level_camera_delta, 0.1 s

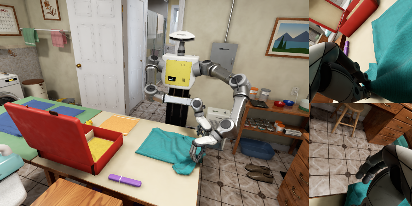R 351 623 899, -8 99 11, 58 14 -80, 49, tips 13 18 133, 25 83 135, 7 83 135, -11 43 71. L 245 600 664, -17 96 -24, 98 17 -5, 0, tips 17 -41 135, 28 -55 136, 6 -56 137, -11 -51 131. Base. Camera 1497, 2 40 92, 100 -4 0

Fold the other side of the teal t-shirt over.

R500485502497499498501t500500500i500500501m499500499r500500500 L500500500t503475490i494514494m500508495r500500500 B500500500
